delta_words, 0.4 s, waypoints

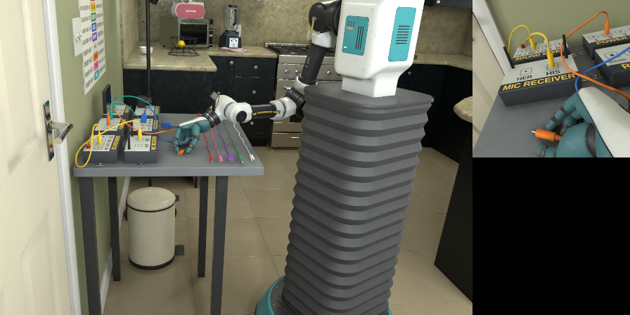R -152 474 1349, -14 68 -71, -98 0 20, 10, tips 15 29 124, 16 64 125, 6 44 74, -10 40 66, -21 39 60. Base. Camera 1338, 2 34 94, 100 -6 0

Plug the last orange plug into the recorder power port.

R down 3 close 3t500503500i500498500m500500500r500500499l500500500 B500500500
